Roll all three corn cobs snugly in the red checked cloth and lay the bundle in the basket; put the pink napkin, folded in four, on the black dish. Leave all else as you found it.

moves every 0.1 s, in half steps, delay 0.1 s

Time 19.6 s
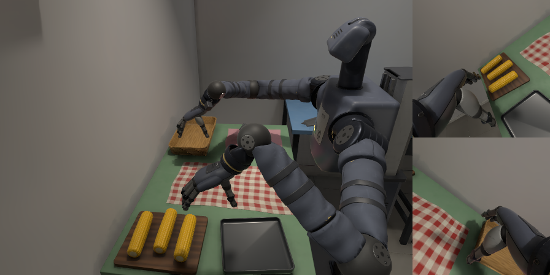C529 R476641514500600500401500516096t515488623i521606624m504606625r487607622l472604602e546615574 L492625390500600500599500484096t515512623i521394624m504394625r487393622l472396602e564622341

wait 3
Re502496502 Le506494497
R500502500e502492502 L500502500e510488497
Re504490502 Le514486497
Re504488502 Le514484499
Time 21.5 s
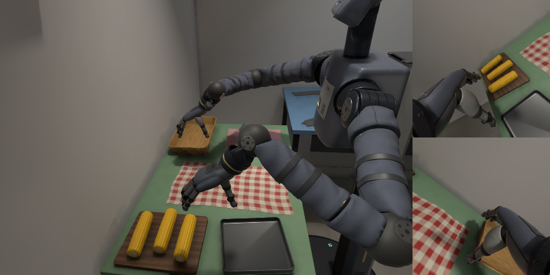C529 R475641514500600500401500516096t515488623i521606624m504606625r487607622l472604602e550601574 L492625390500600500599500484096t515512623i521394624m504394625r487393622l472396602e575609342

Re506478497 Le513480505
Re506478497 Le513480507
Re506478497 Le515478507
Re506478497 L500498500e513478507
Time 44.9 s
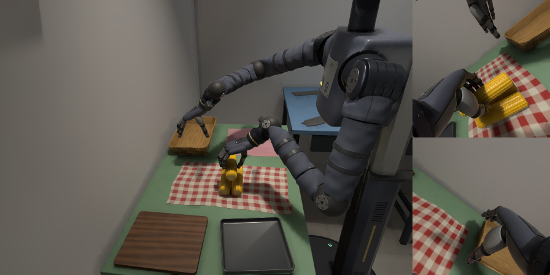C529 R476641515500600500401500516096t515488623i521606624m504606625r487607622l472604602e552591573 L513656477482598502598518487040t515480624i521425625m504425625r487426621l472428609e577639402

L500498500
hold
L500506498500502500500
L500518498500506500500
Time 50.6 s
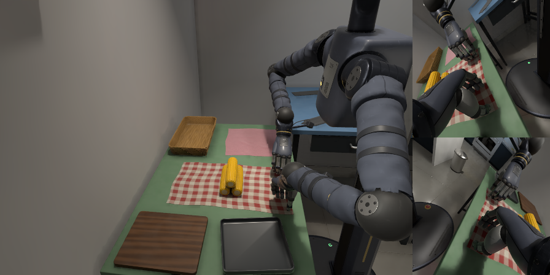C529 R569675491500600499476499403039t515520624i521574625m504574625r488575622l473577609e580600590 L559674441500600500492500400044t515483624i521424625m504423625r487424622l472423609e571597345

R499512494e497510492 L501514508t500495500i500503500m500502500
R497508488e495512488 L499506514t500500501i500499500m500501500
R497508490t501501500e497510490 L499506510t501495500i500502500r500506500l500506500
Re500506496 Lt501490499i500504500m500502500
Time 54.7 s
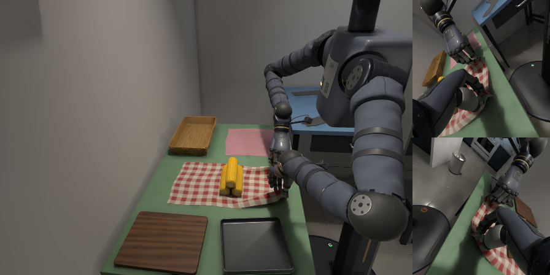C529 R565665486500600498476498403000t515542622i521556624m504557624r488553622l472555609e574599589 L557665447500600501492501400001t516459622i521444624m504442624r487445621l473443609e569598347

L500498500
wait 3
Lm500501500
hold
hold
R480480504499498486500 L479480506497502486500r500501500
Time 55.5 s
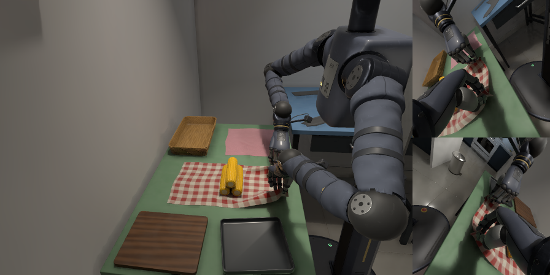C529 R565665486500600498476498403000t515542622i521556624m504556624r488553622l472555609e574599589 L557665447500600502492502400001t516459622i521444624m504442624r487445621l473444609e569598347

R459460508497498474500 L457460510495502474500
R443450512495500470500 L445452512495504468500
R441450512495500468500 L443452512495504468500
R435444513495500474500 L437446515495504474500
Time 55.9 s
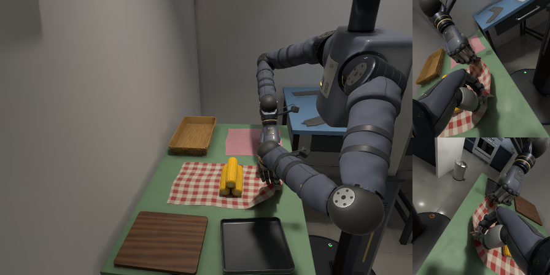C529 R557657488518598496477500403000t515542622i521556624m504556624r488553622l472555609e566587589 L548657449518598498490500400001t516459622i521444624m504443624r487446621l473444609e561598351

R427440514496498480500 L429442517498504480500
R417446517496498482500 L419448518498504484500
R409456517496498482500 L410458519498504484500
R404472520496498484500 L404474522498504484500
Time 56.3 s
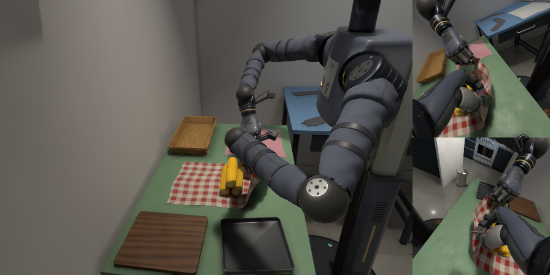C529 R540645491532595494478501403000t515542622i521556624m504556624r488553622l472555609e559576588 L532645452533594496487500401001t516459622i521444624m504443624r487446621l473444609e548599359

R402488520495498486500 L400488522497504486500
R402506520497500490500e468514463 L402506522497504492500
R406522520500500496500e465516457 L406520522500504498500
R417538517e469522457 L421538516
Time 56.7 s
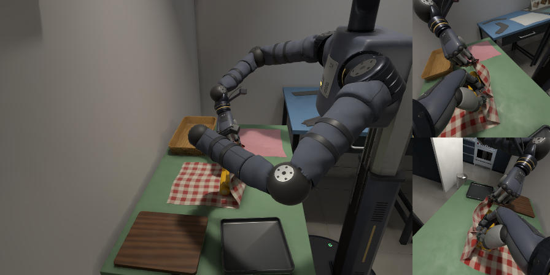C529 R516644496540591491479500402000t515542622i521556624m504556624r488553622l472555609e552579579 L508644457541591494484500401001t516459622i521444624m504443624r487446621l473444609e533600378

R435552515 L437552513498502502500
R457558510500498502500 L457558509498504502500
R474558505 L476556504
R492556503 L492552501500502502500
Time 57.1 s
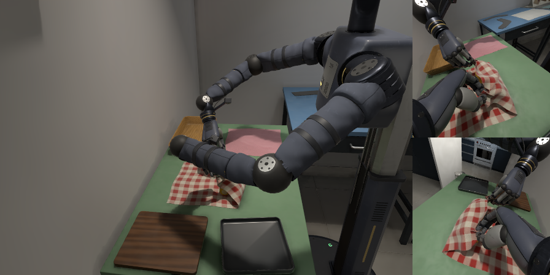C529 R506656498541591491480500402000t515542622i521556624m504556624r488553622l472555609e548587570 L498656459541591492481500402001t516459622i521444624m504442624r487446621l473444609e530603389

R504548500 L502546498500502502500
R506530497 L506530499
R502510500 L502510500
Rt501502500
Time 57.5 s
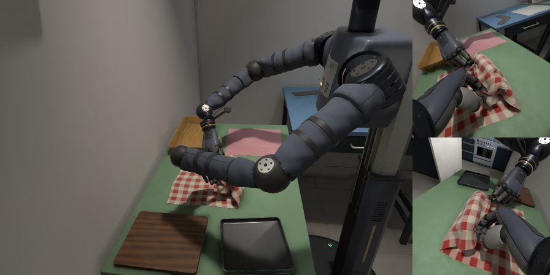C529 R506663498540591492480500402000t515542622i521556624m504556624r488553622l472555609e548591568 L498663459540591492480500402001t516459622i521444624m504442624r487446621l473444609e530605391

hold
hold
Ri500497499m500499500
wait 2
Rt500498500i500501500m500503500r500503500l500503500 Lt500501500i500499500m500497500r500496501l499497501
Rt500488502i500509501m500511501r500508500l499510501 Lt500511502i500490501m500490501r500491500l500491501
Rt500479502i500517501m500516501r500519500l500519500 Lt499520502i500483501m500487501r500482500l500483500
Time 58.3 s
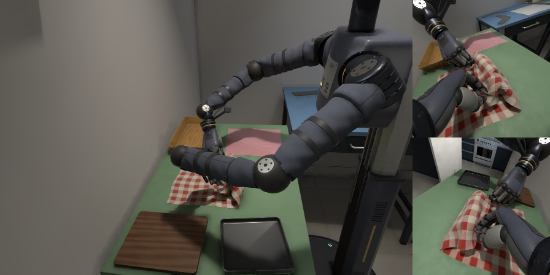C529 R506663498540591492480500402001t515541622i521557624m504557624r488555622l472557609e548591568 L498663459540591492481500402003t516460622i521443624m504441624r487444622l472443610e530605391

Rt500480502i500516501m500513501r500515500 Lt499519502i500484501m500487501r500486500l500484500
Rm500509500l501511499 Lr500491500l500489499
Rr500506500l501505500 Lt500505500r500494500l500494500
hold
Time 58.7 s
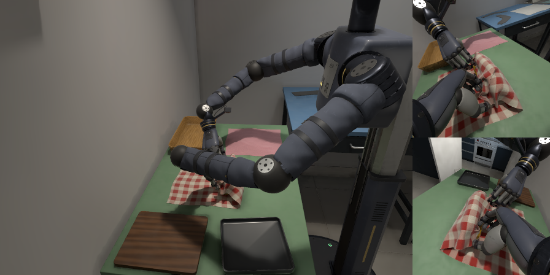C529 R506663498540591492480500402039t515520625i521574625m504574625r488572622l472576609e548591568 L498663459540591492481500402039t515480624i521426625m504426626r487428622l472424609e530605391

Rl500501500
hold
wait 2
R500500502 Le496492498
R496486517502502502500 L488486485500498502500
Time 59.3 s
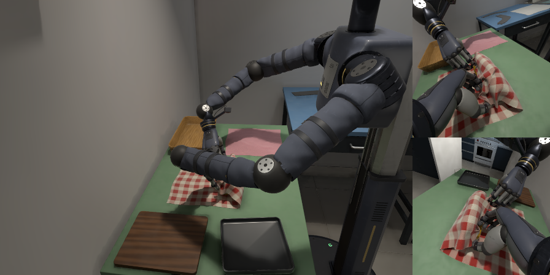C529 R506663498540591492480500402040t515519625i521574625m504575625r488575622l472577609e548591568 L498663459540591492481500402039t515480624i521426625m504426626r487425622l472423610e530605391

R488470535503506506500 L473470469501492508500
R454470539506514516500e502468524 L441474478500480516500
R413484529511522525500e488472499 L409486499499470526500
R390494521513526529500e478482480 L389494514499464530500
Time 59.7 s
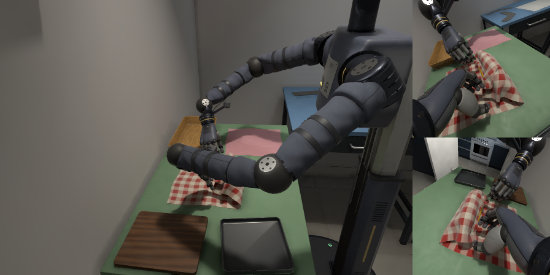C529 R498658505531595492472501404040t515519625i521574625m504575625r488575622l472577609e548585572 L489658455532595495491498400039t515480624i521426625m504426626r487425622l472423610e529601388

R383500520513526529500e479492472 L383500518499462532500
R385504520513528529500e476496466 L389504517499464532500
R397512517511526529500e480500464 L399510516499464532500
R431526511508520523500 L431524511499472526500
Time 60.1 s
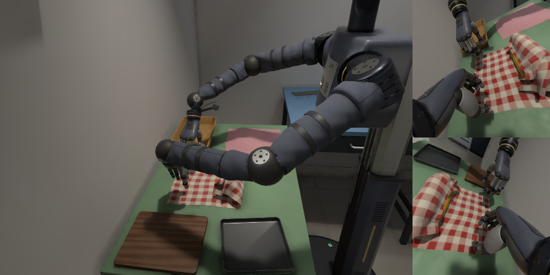C529 R476658508512599496455502411040t515519625i521574625m504575625r488575622l472577609e544584567 L466659458513599500516498401039t515480624i521426625m504426626r487425622l472423610e526599392

R468540503506512516500 L466538505500484516500
R490534501 L490534503
hold
L500502500498500502500
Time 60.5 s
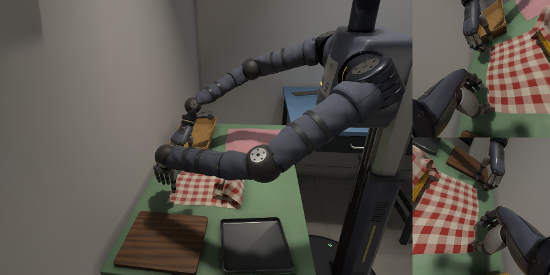C529 R465665510501600500446500416040t515519625i521574625m504575625r488575622l472577609e543587561 L456665460501600501529500404039t515480624i521426625m504426626r487425622l472423610e526601396

R502500498 L502500500
hold
hold
R502508500500494500500 L502508502502488500500
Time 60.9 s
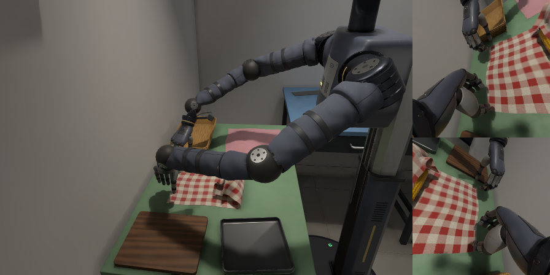C529 R465665510500600500446500416040t515519625i521574625m504575625r488575622l472577609e543587561 L456665460500600500529500404039t515480624i521426625m504426626r487425622l472423610e526601396

R504520500500488502500 L505520506502476500500
R502534498500488502500 L506534503500480500500
R502546498 L504544502
R500544500 L500542502500498502500
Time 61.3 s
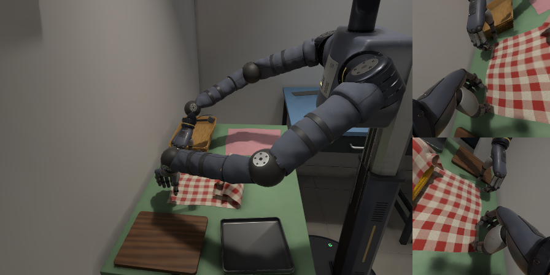C529 R466669510499600500452500412040t515519625i521574625m504575625r488575622l472577609e543591558 L457669460500600501541500409039t515480624i521426625m504426626r487425622l472423610e528604395

R500532502 L500532502
R501518494 L503518508
R503508488 L503508512
R503508490t500501500 L503506510
